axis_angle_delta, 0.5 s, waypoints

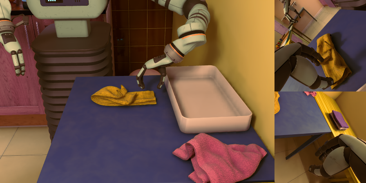R 435 -87 922, 1 0 -100, 87 50 1, 22, tips 13 22 105, 18 57 106, 4 57 105. L 430 320 858, 0 -11 -99, -2 99 -11, 40, tips 13 -13 104, 18 -66 105, 3 -66 105. Base. Camera 1234 259 1271, -88 2 -48, 2 100 -1

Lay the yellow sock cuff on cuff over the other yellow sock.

right position: 0.0 0.0 0.0; thumb: 0.0 0.0 0.0; index: 0.0 0.0 0.0; middle: 0.0 0.0 0.0
left position: 0.3 0.1 -4.6; gripper: 4.0; thumb: 0.0 0.0 0.0; index: 0.0 0.0 0.0; middle: 0.0 0.0 0.0
base: 0.0 0.0 0.0
